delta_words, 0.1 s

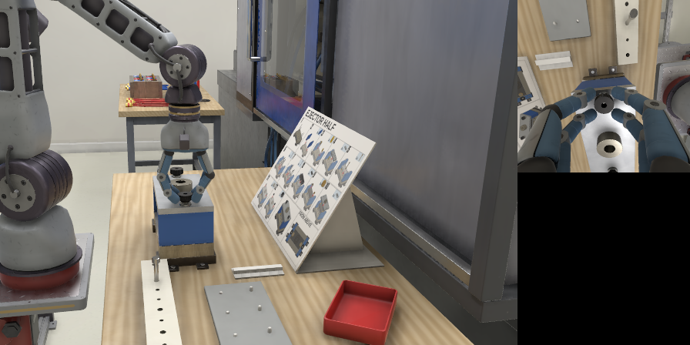R -138 351 1054, 0 100 0, -99 0 -14, 22, tips 18 -19 147, 18 19 147, -18 19 146, -18 -19 146. Base. Camera 1353, 1 28 96, 100 -2 0

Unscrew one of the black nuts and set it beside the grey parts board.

R right 0 tipaway 0 close 8t500504500i500495500m500496500r500504500 B500500500
